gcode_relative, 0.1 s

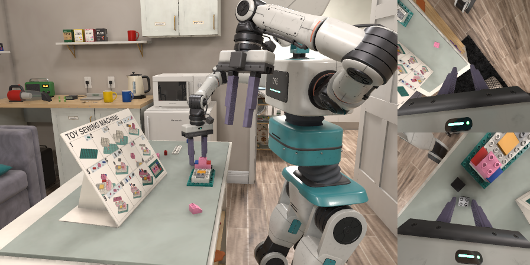R 388 -253 849, 0 0 -100, 93 38 0, 48. L 354 313 1141, 15 13 -98, -68 73 -1, 41. Base. Camera 541 1061 1303, -12 -96 -24, -99 12 -2

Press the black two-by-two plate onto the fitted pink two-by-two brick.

T1 G91 G1 X0.0 Y0.1 Z-0.5
